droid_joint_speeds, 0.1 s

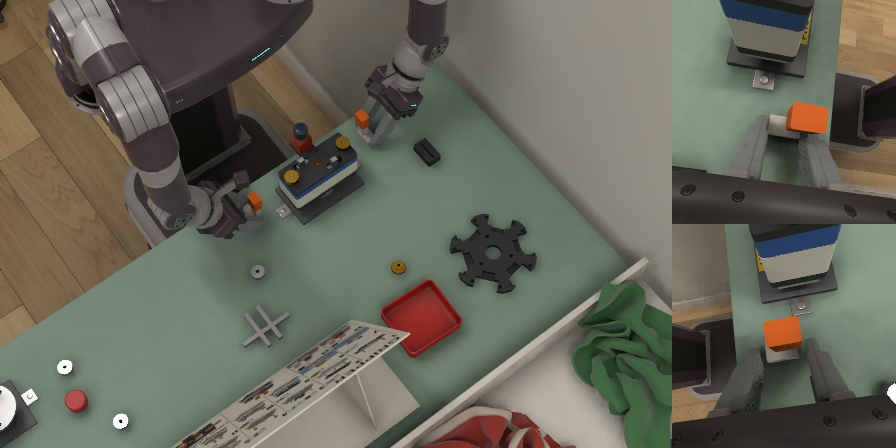R joints 5 26 52 104 85 34 -2, 318 -88 26, -1 56 -83, 100 2 0, 46. L joints 27 28 48 103 63 33 1, 310 196 24, 1 -54 -84, -100 -1 0, 34. Torso joints 676. Base. Camera 1168 -433 1833, -37 23 -90, 58 81 -3

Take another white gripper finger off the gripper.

[-0.01, 0.01, 0.01, -0.02, 0.02, 0.00, 0.00, 0.51, 0.00, 0.00, 0.00, 0.00, 0.00, 0.00, 0.01, 0.51, 0.000, 0.000, 0.000, 0.00]
